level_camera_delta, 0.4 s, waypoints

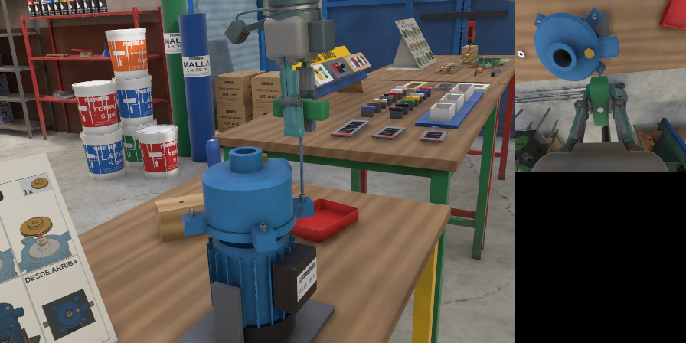R 50 141 629, 3 100 -1, 55 -1 83, 20. Base. Camera 451, -2 31 95, 100 5 0

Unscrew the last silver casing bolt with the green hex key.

R501493501500591500491 B500500500
